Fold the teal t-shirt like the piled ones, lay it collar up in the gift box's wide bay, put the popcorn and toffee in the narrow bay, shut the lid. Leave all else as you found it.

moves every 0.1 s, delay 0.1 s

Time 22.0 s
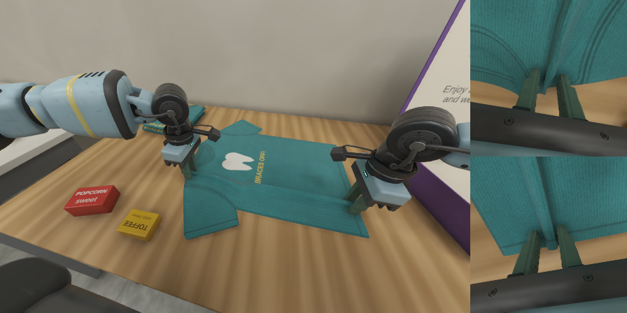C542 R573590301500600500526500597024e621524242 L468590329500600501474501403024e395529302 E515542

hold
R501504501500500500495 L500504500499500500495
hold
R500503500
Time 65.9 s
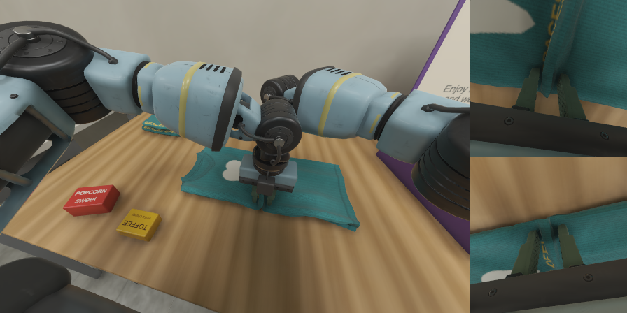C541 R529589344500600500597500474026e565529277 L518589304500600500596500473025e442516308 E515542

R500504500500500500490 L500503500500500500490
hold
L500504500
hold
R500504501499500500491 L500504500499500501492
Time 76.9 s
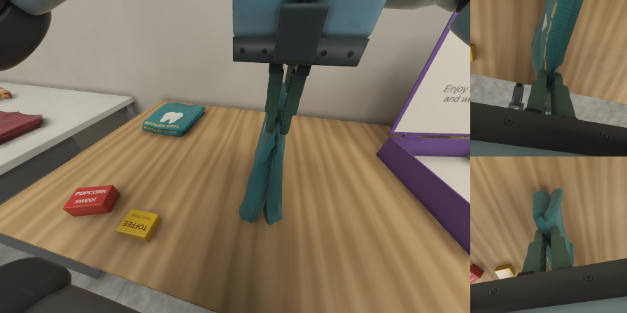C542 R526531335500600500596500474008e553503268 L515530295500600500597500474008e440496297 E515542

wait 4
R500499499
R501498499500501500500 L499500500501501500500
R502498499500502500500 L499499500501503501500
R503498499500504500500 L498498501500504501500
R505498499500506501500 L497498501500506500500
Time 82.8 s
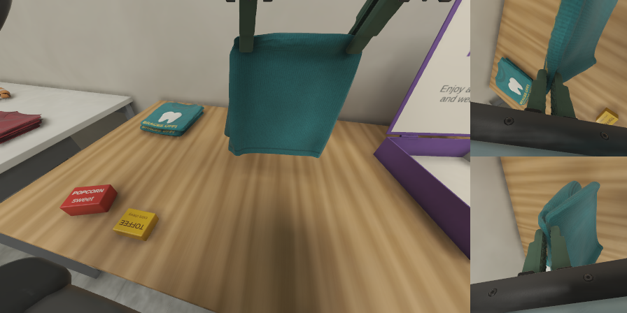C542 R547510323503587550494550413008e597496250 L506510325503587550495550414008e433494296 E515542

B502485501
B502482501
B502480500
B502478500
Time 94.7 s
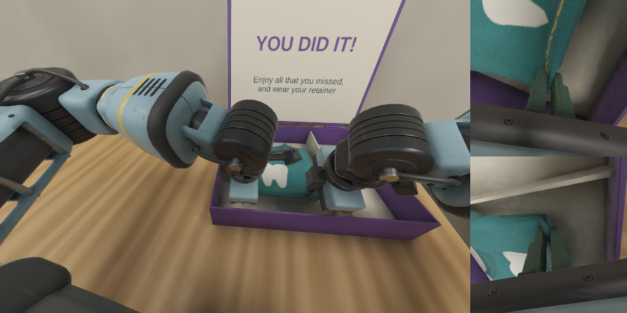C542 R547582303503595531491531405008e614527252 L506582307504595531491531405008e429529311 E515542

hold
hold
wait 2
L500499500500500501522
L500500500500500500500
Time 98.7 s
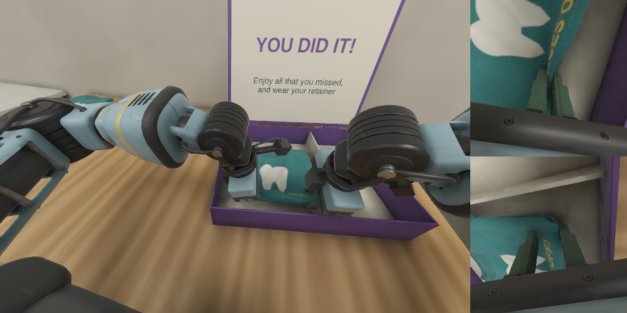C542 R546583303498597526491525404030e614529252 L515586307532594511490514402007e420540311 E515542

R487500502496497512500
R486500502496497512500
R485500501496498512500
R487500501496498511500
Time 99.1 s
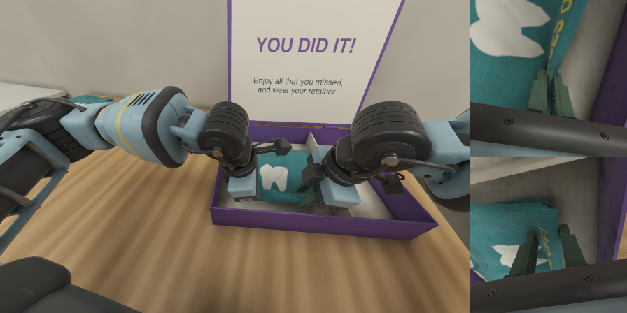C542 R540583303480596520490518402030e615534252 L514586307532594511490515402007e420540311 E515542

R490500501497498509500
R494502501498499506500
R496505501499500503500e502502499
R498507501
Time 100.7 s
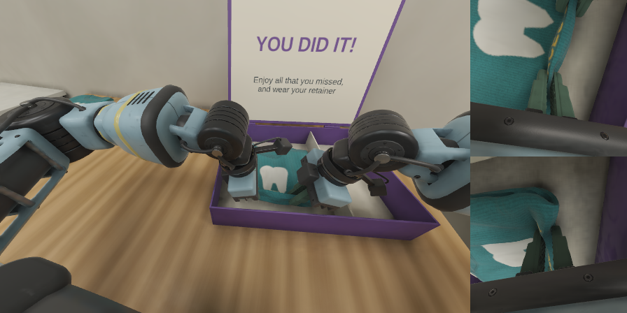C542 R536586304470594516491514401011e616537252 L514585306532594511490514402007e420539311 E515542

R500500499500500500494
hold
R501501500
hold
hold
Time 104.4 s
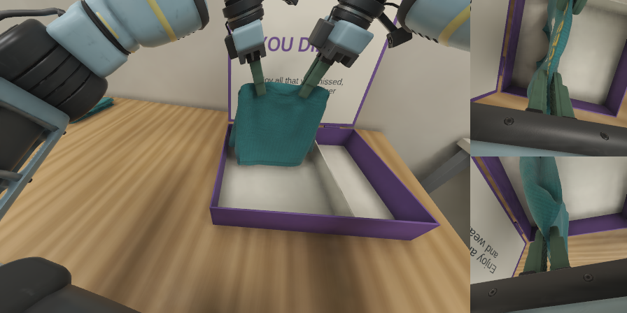C542 R540533341470595510490508401006e578511269 L518532343532595504491507401007e440514307 E515542

R500489506499500500500 L501489506500500500500
R500493504 L500493504
R500496502 L500496502
R500498501 L500498501500499500500
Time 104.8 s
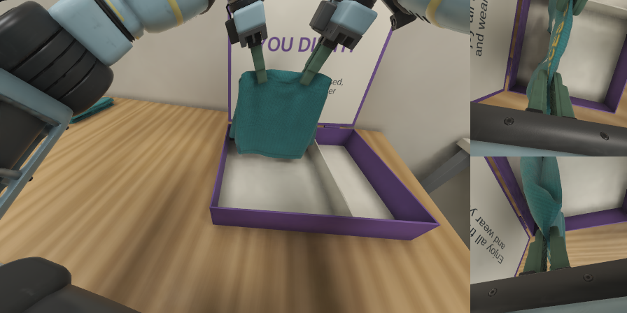C542 R540528343470595509490507401006e570509269 L518528345532595504491507401007e443512306 E515542

hold
hold
hold
hold
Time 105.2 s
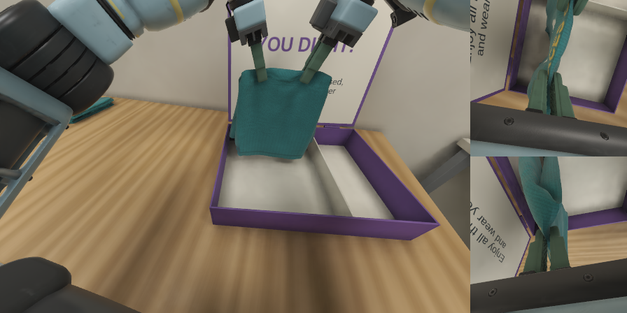C542 R540528343470595510490507401006e570508269 L518527345532595504491507401007e443512306 E515542

hold
hold
L500499500499500500500
hold
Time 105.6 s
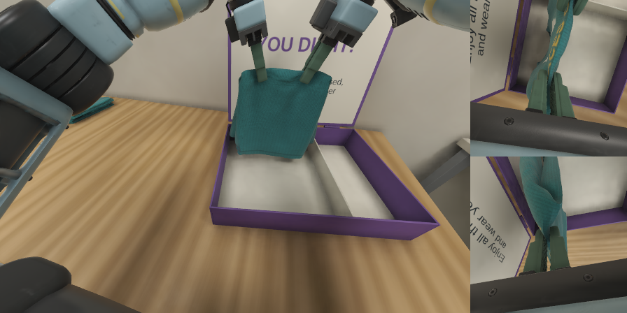C542 R540528343470595510490507401006e570508269 L518527345532595504491507401007e443512306 E515542

L500500500
hold
hold
hold
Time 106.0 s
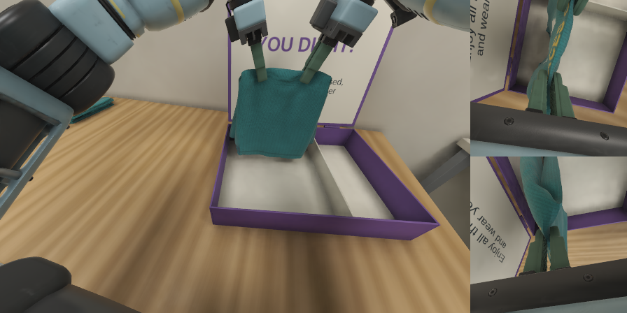C542 R540528343470595510490507401006e570508269 L518527345532595503491506401007e443512306 E515542

hold
hold
hold
hold
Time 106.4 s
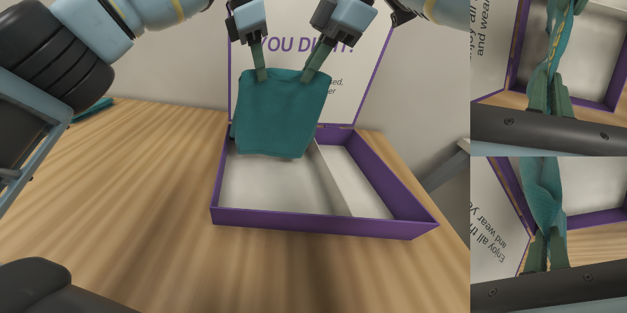C542 R540528343470595510490507401006e570508269 L518527345532595503491506401007e443512306 E515542

hold
hold
hold
hold
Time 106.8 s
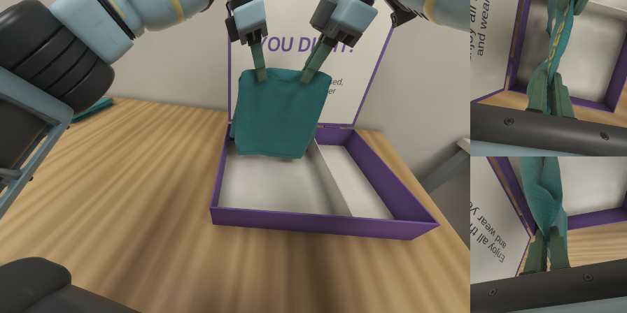C542 R540528343470595510490507401006e570508269 L518527345532595503491506401007e443512306 E515542

R501499498500499500500 L500498498500501500500
R501497495 L500496495
R500495491501499500500 L500494491501500500500
R499493487 L499493487502500500500
R499491483502500500500 L498491484
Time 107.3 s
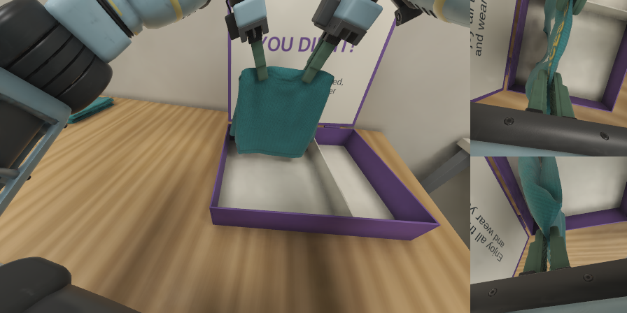C542 R540526340470595510491508401006e576508268 L518525342532595504491507401007e441511305 E515542

R498490481 L498490482501500500500
R499490480501500500500 L499490481501500500500e491492497
R499491480 L499490480501500500500
R499491480 L498491480
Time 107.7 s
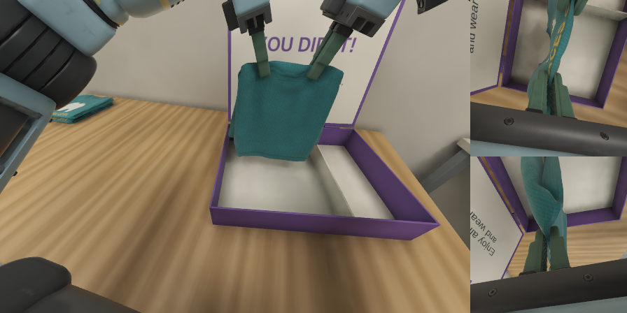C542 R539522332470595513491510401006e585506264 L517521335532595506491510401007e437508304 E515542

R498492480 L498491480
R498492480 L498491481
R499492480e512493490 L499491481
R499492480 L499492480
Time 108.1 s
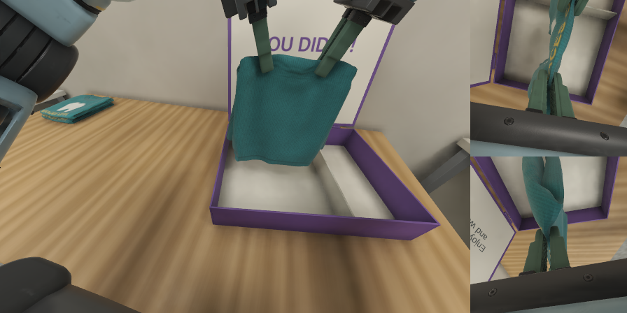C542 R538519323470595513491510401006e591504260 L516518326532595506491510401007e435506303 E515542

R498492480 L498492479
R499493480 L498492480
R499493480 L498493480
R499494481 L499494482
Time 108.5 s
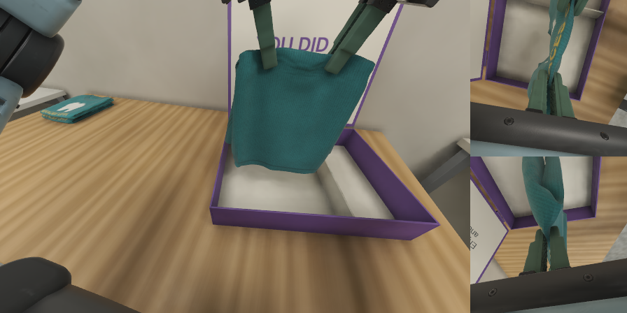C542 R538515315470595513491510401006e595503256 L515514317532595506490510401007e433504302 E515542

R498495484 L499494485
R499496489 L499496489
R500498493 L499498493
L500499497
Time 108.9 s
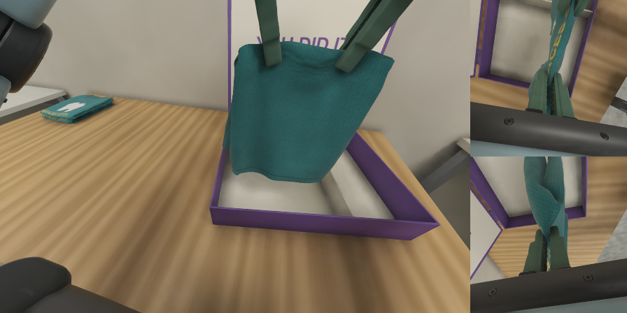C542 R537513309470595513491510401006e597502254 L515512311532595506491510401007e432502302 E515542

hold
hold
hold
B497499500
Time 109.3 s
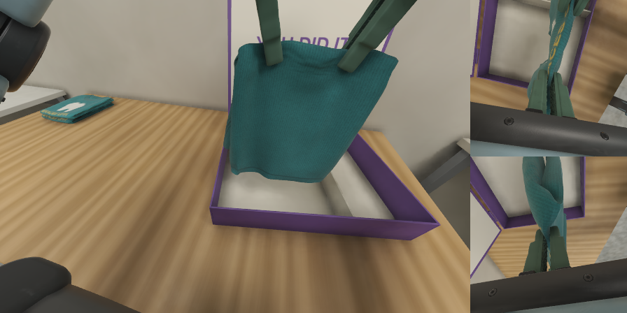C542 R537513308470595512491510401006e598502254 L515512310532595506490510401007e432502302 E515542

B487498500
B472495500
L499498496501500500500 B458492501
B451491501
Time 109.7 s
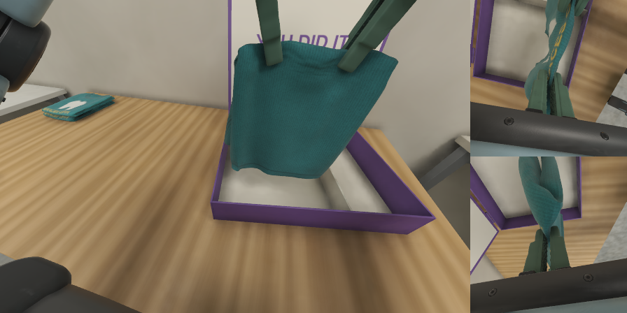C542 R537514308470595512491510401006e597502250 L515512311532595506490509401007e432502298 E515542

B452492500
B462493500
B477496500
hold
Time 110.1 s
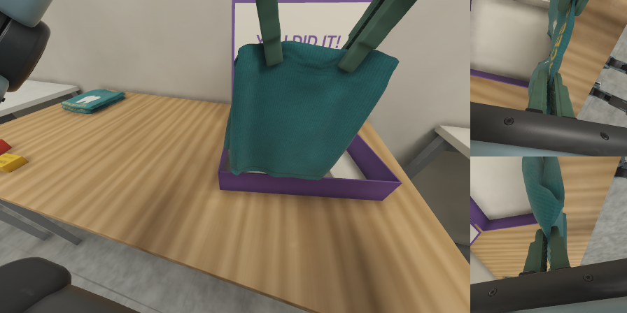C541 R537513308470595513491510401006e598502254 L515512311532595507490510401007e432502302 E515542

hold
hold
hold
hold
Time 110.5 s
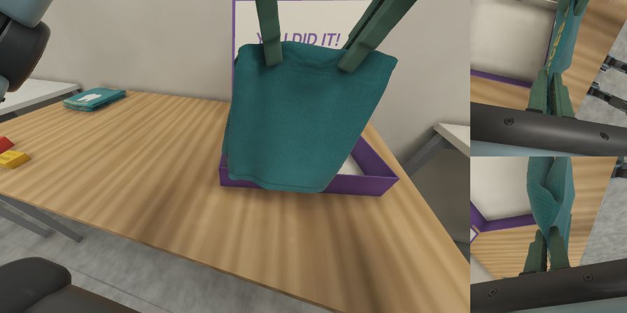C542 R537513308470595512491510401006e597502253 L515512311532595506491510401007e432502301 E515542

hold
hold
hold
hold
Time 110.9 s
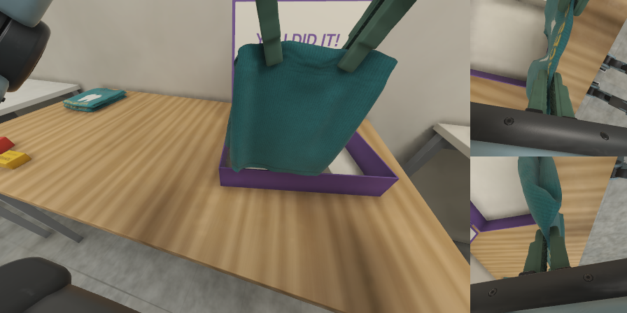C542 R537513308470595512491510401006e598502254 L515512311532595506490510401007e432502302 E515542

hold
hold
hold
hold
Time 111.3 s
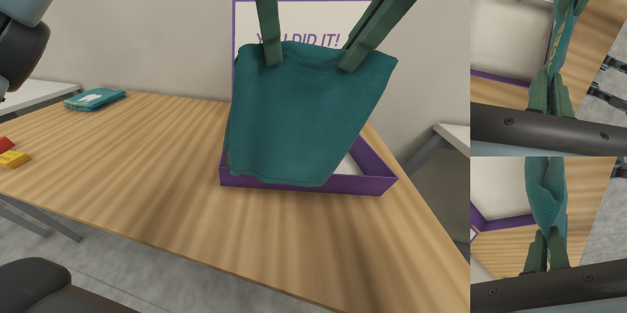C542 R537513308470595512491510401006e598502254 L515512311532595506490510401007e432502302 E515542

hold
hold
hold
hold
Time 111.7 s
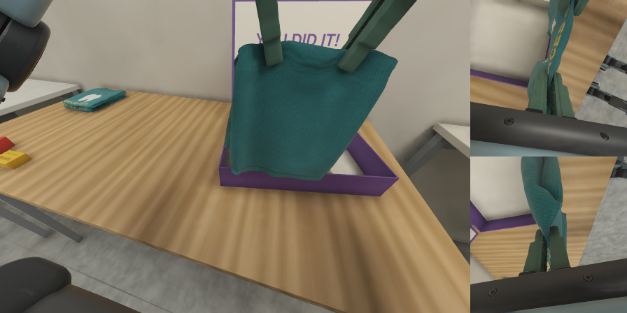C542 R537513308470595512491510401006e598502254 L515512311532595506490510401007e432502302 E515542

hold
hold
hold
hold
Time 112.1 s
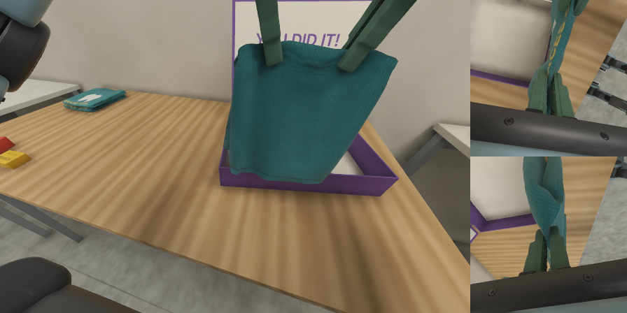C542 R537513308470595512491510401006e598502254 L515512311532595506490510401007e432502302 E515542

hold
hold
hold
hold
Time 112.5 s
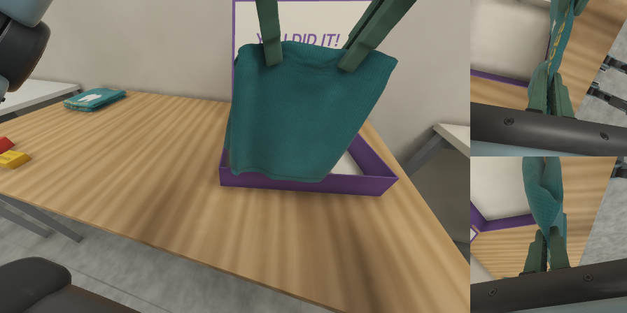C542 R537513308470595512491510401006e598502254 L515512311532595506490510401007e432502302 E515542

hold
hold
hold
hold
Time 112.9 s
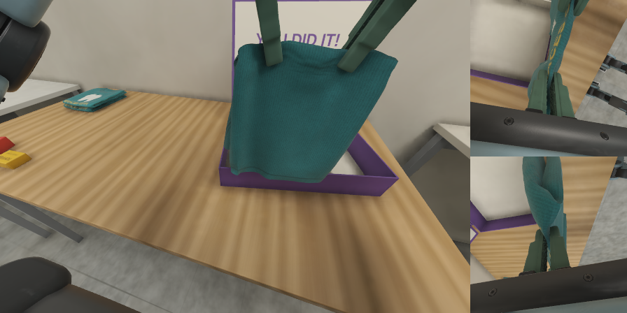C542 R537513308470595512491510401006e597502254 L515512311532595506490510401007e432502302 E515542

hold
hold
hold
hold
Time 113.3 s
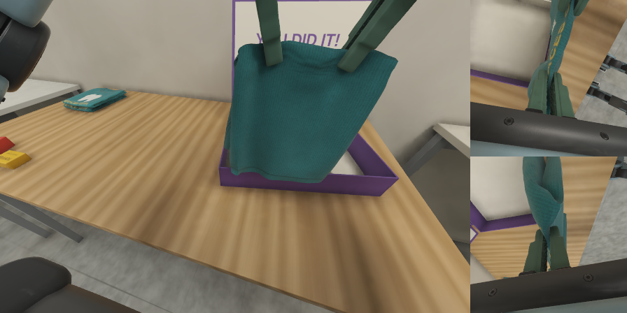C542 R537513308470595512491510401006e597502254 L515512311532595506490510401007e432502302 E515542

hold
hold
R500501498 L501501497
R499502494 L501503494
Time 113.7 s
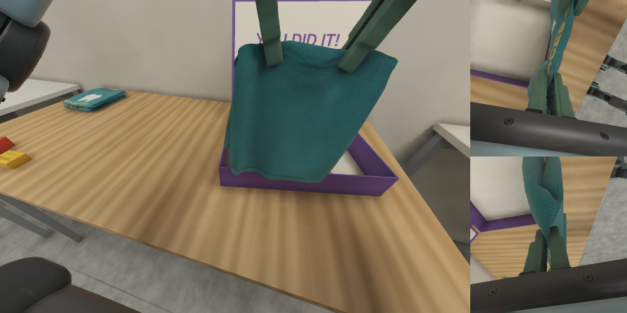C542 R537513308470595512491510401006e598502254 L515512310532595506490510401007e432502302 E515542

R499504489499500500500 L500505488
R499506485 L499507484499500500500
R499509484498500500500 L499509485498500500500
R500511487 L499511488498500500500
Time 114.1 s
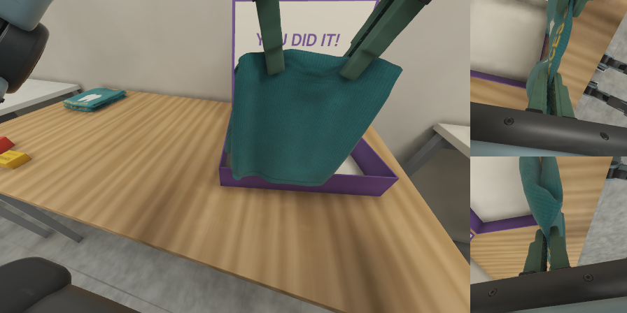C542 R536516303470595512491509401006e601503252 L515515305532595506490509401007e430503302 E515542

R499512493498500500500 L499512493498500500500
R499513497497500501500 L500513497497500500500
R500515500 L500514499497500500500
R501516500498500500500 L500515500498500500500
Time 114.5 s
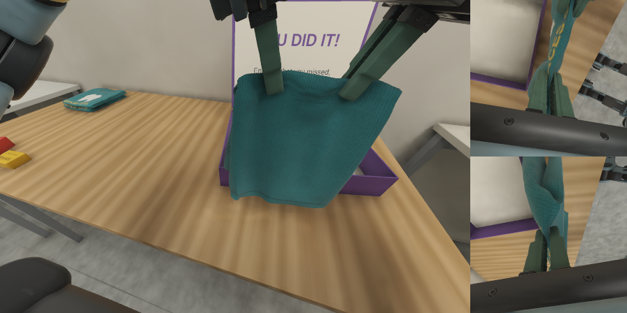C542 R536521300469595508490506401006e604506252 L514520302532595502491506401007e429507304 E515542

R500517500497500500500 L500517500498500501500
R500518500497500500500 L500518500497500501500
R500519500498499500500 L500519500497500500500
R500518500498499500500 L500518501498500500500
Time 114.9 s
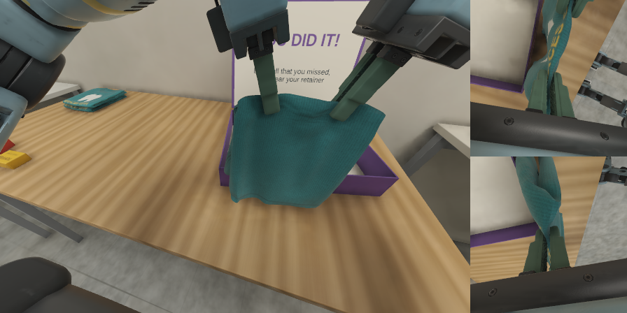C542 R536529300469595505490502400006e606510253 L514528302531595499490502400007e427511306 E515542

R500513500498500500500 L500514500
R500508500 L500509500499500500500
R500504500 L500504500
hold
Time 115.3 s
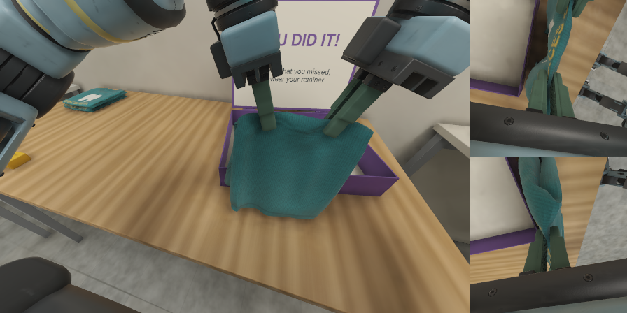C542 R536534300469595503490500400006e606512253 L514533302531595497490500400007e427514307 E515542

hold
hold
hold
hold
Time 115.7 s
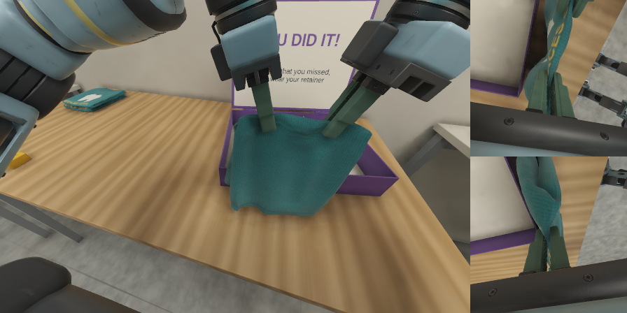C542 R536534300469595503491500400006e606512253 L514533302531595497490500400007e427514307 E515542

hold
hold
hold
hold
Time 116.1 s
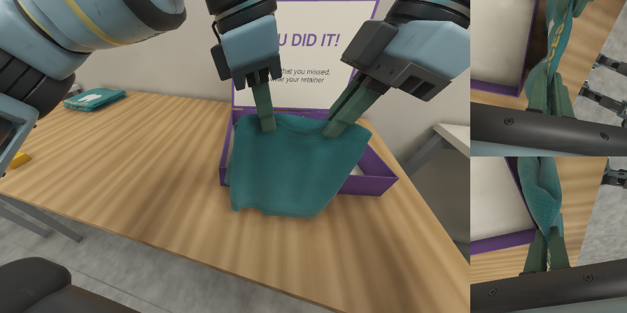C542 R536534300469595503491500400006e606512253 L514533302531595497490500400007e427514307 E515542

hold
hold
R501500501 L500500501
R501500503 L500501504
R501500508 L500501508
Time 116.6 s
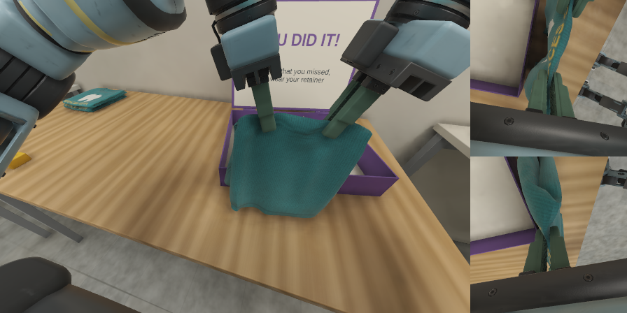C542 R536534301469595503491500400006e606512253 L514533303531595497490500400007e427514307 E515542

R501501512 L500501512
R501501517 L501501517
R501502521 L502502520
R502503524 L502502523
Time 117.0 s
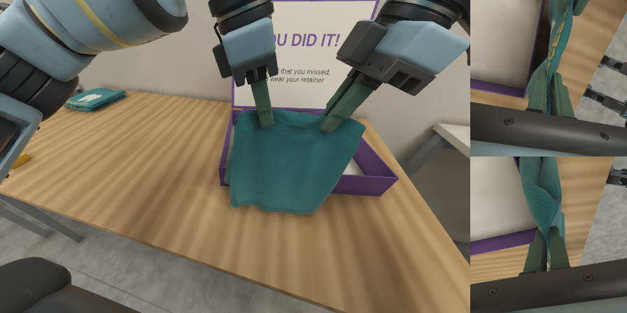C542 R537534307469595503491500400006e603513256 L515534309531595497490500400007e428516307 E515542

R502504526 L502503526
R502504527 L502505527e505502501
R502506527500500500500 L501507527e505501501
R502508527 L501508527
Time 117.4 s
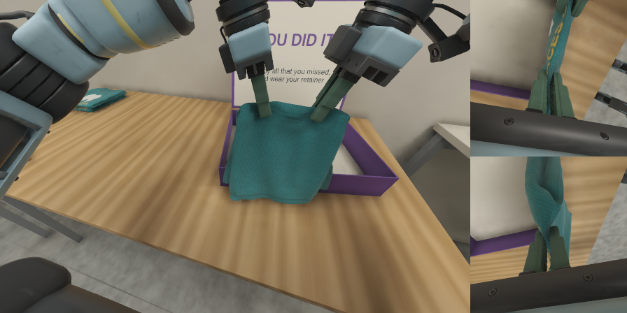C542 R538536318469595503491500400006e597514261 L516536320531595497490500400007e430517308 E515542

R502509526499500500500 L502510526499499500500
R502511525 L502511525
R502513524 L502512524499500500500
R502514522500500500500 L502515522
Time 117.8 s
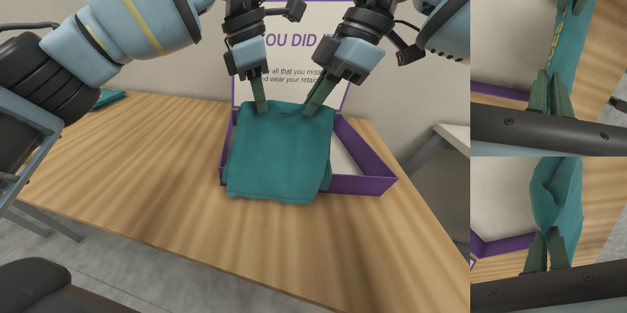C542 R539541329469595501491498400006e589516266 L517540331531595496491498400007e434520309 E515542

R502517522 L502517521
R501519521 L501519520499500500500
R501520519499500500500 L501521520
R501522518 L501523518
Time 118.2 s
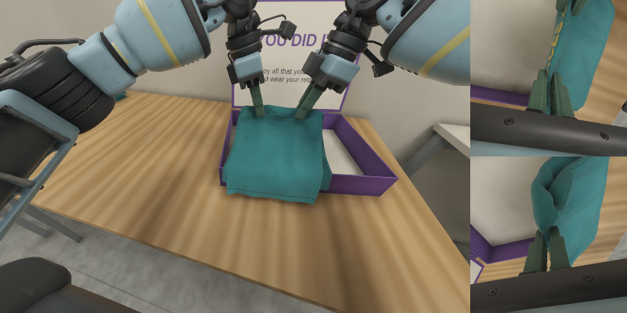C542 R540549338469595500491497400006e582520271 L518548341531595494491497400007e437524310 E515542

R501523516 L501523515
R501524513 L501523513500500500500
R501524511499500500500 L501525511499500500500
R501525510 L501526509
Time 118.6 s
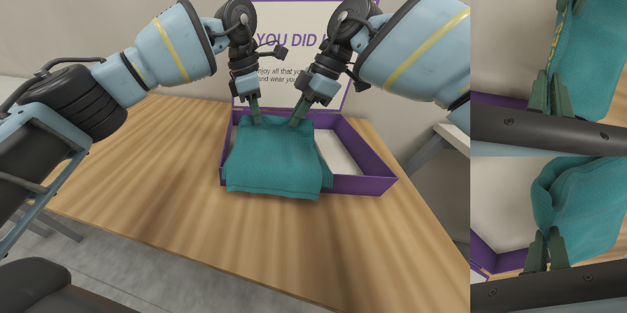C542 R541559345469595499491496400006e576525274 L519558347531595494490497401007e439530311 E515542

R500527509 L500527509499500500500
R501527506 L500526506
R501526504 L501526503
R500524502 L500525501
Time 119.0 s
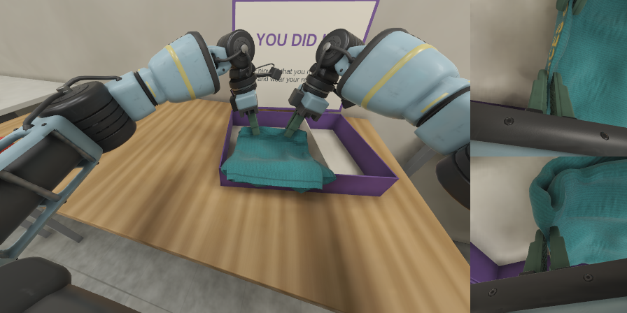C542 R541571348469595498491495401006e575531275 L519570350531595492490495401007e439536312 E515542

R499521500 L500522500
R500518499499500500500 L499518499
R500513498 L500513499
R500509499 L500509499
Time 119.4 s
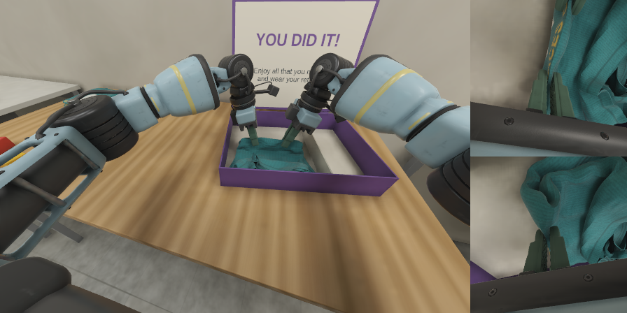C542 R541579348469595498491495401006e576536275 L519579350531595493490495401007e438540312 E515542

R501506499 L500505499
hold
R500501500 L500501500
hold
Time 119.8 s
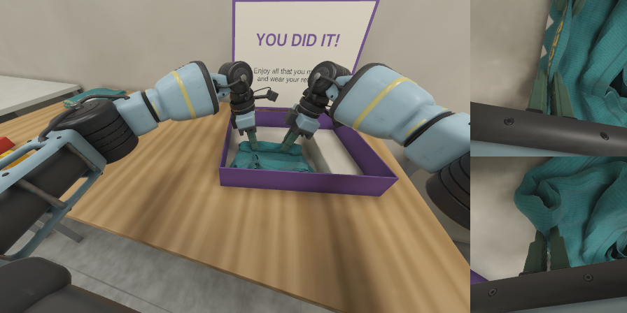C542 R541582348469595498491495401006e577537275 L519581350531595493490495401007e437541312 E515542

hold
hold
R500498499 L500498499499499501500
R500495498501500500500 L500495498
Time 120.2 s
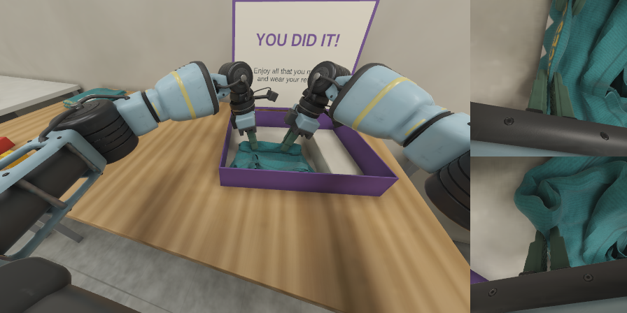C542 R541581348469595498491495401006e577536275 L519581350530595492491495401007e438541312 E515542

R500490496 L500490497
R500485495501500500500 L500485495501500500500
R499479493502500500500 L500479493502500500500
R499475492502500500500 L499475492503500500500
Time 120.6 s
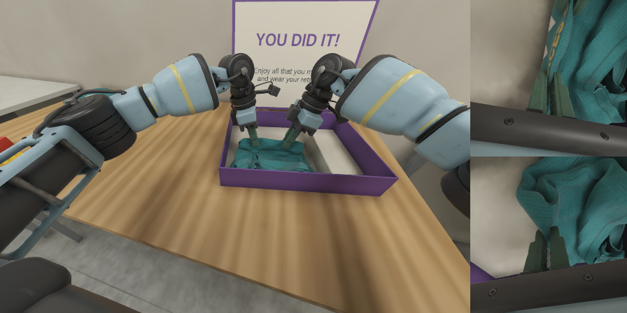C542 R541575346469595500491497400006e582533273 L519574348530595494491496400007e437537312 E515542

R500472491503500500500 L499472492503500500500
R499472490503500500500 L499471491502500500500
R499471490502500500500 L500470490502500500500
R499471489502500500500 L500470490503500500500e496481497
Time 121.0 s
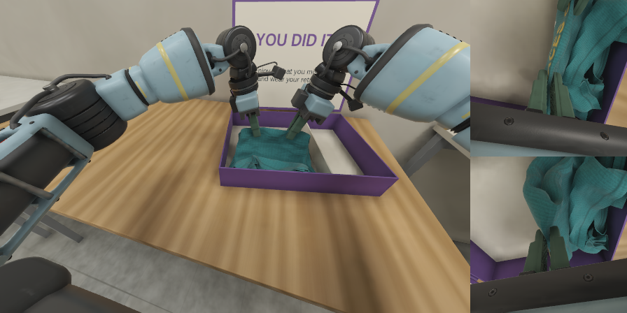C542 R540563342469595504490501400006e586527271 L518562344530595498491500400007e435531311 E515542

R499470490503500500500 L499471490503500500500
R499470490 L500470490503501499500
R499471490502500500500 L500470490502501499500
R499471490503500500500 L499470491502500500500
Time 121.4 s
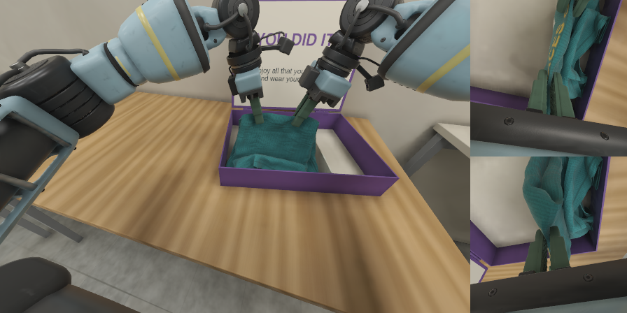C542 R540551338469595507490505401006e589522268 L518550340531595502490505401007e434525310 E515542

R500470489503500499500 L500470490503500500500
R499470489502500499500 L500470489503500500500
R499471489502500500500e502482492 L499471489502500500500
R499472488 L499472488
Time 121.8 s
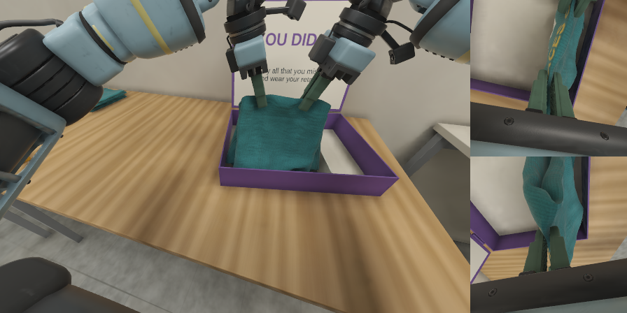C542 R539538333470595512490509401006e590515265 L518537335531595505491509401007e434518308 E515542

R499473487 L499473487501500500500
R499474486 L500473486
R498475484 L499474484
R498475482 L499475483
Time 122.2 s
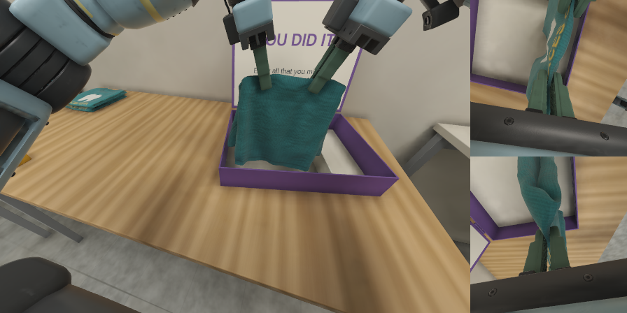C542 R539526327470595512490510401006e591509262 L517525330531595506491510401007e435511306 E515542

R499477481 L499477482
R499480481 L499479482
R499483484 L499482484
R499487487 L499487487
